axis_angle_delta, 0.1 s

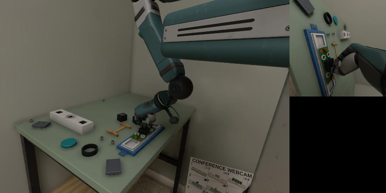R 345 62 861, 36 -33 -87, 68 73 1, 9, tips 15 29 125, 15 64 125, 7 43 74. Base. Camera -107 387 1133, 79 -55 -26, -55 -83 8

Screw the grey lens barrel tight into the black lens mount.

position: 0.2 -0.1 0.0; rotation: 0.52 0.39 -0.76 24.3; gripper: 0.0; thumb: 0.0 0.5 -0.1; index: 0.0 -0.5 -0.1; middle: 0.0 0.0 -0.3
base: 0.0 0.0 0.0
